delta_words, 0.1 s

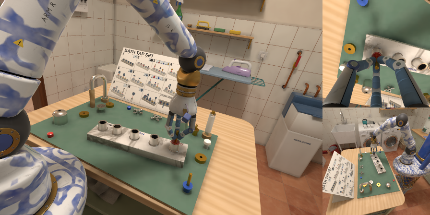R 98 337 497, 1 100 -1, -85 1 52, 4, tips 0 -9 146, 9 6 146, -9 5 146. Base. Camera 440, 6 44 90, 99 -13 0

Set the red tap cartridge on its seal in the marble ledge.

R right 0 open 2t500498500i501501500m499501500 B500500500
